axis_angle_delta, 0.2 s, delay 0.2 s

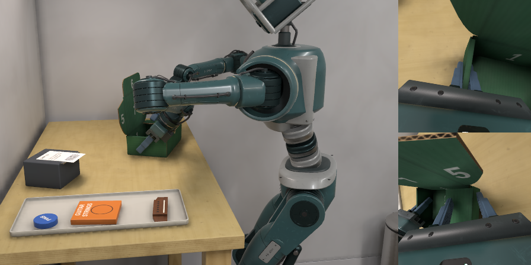R 505 -84 75, 39 52 -76, 35 -85 -40, 52. L 467 120 27, 67 8 -74, 11 -99 0, 9. Base. Camera -158 1500 512, 28 -92 -27, -96 -29 0

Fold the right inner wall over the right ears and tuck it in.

right position: -0.3 0.1 -1.2; rotation: -0.71 -0.47 -0.53 13.5; gripper: 4.7
left position: 0.1 0.1 -0.6; rotation: 0.24 -0.97 0.07 1.8; gripper: 0.7
base: 0.0 0.0 0.0
